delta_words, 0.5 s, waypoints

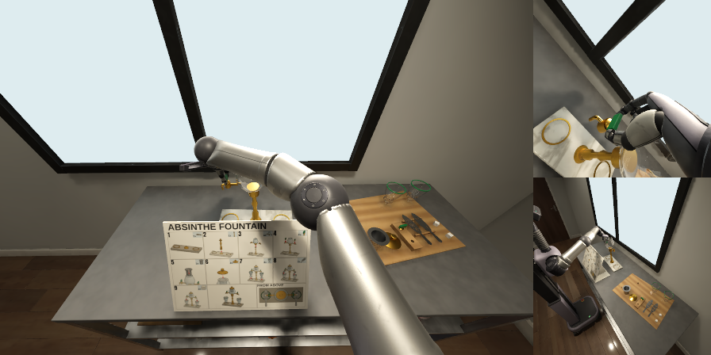R -142 414 475, 7 100 0, 2 0 100, 15, tips 14 21 104, 15 59 105, 5 38 53, -8 36 47. Base. Head 0 41. Camera 688, 0 65 76, 100 0 0

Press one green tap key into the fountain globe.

R right 3 up 9 away 1 tipleft 4 close 15t503519495i501481494m500500500r500500500 B500500500
